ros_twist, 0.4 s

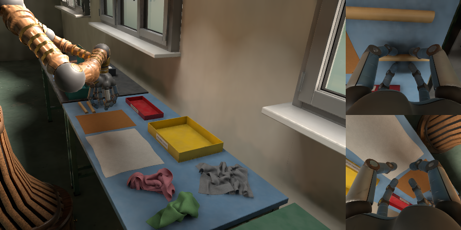R 469 -242 219, 0 0 -100, 0 100 0, 54, tips 0 -37 179, 36 0 179, 0 36 179, -36 0 179. L 632 293 26, 1 0 -100, -70 71 -1, 51, tips 0 35 178, 36 0 178, 0 -36 178, -36 0 178. Base. Camera 49 -1652 808, 48 78 -40, 87 -50 6

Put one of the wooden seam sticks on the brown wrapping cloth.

right_twist: {linear: {x: 0.000, y: 0.000, z: 0.000}, angular: {x: 0.00, y: 0.00, z: 0.00}}
right_gripper: {position: 0.054}
right_thumb: {thumb_x: 0.000, thumb_y: 0.000, thumb_z: 0.000}
right_index: {index_x: 0.000, index_y: 0.000, index_z: 0.000}
right_middle: {middle_x: 0.000, middle_y: 0.000, middle_z: 0.000}
right_ring: {ring_x: 0.000, ring_y: 0.000, ring_z: 0.000}
left_twist: {linear: {x: 0.000, y: 0.000, z: -0.010}, angular: {x: 0.00, y: 0.00, z: 0.00}}
left_gripper: {position: 0.052}
left_thumb: {thumb_x: 0.000, thumb_y: 0.000, thumb_z: 0.000}
left_index: {index_x: 0.000, index_y: 0.000, index_z: 0.000}
left_middle: {middle_x: 0.000, middle_y: 0.000, middle_z: 0.000}
left_ring: {ring_x: 0.000, ring_y: 0.000, ring_z: 0.000}
cmd_vel: {linear: {x: 0.000, y: 0.000}, angular: {z: 0.000}}
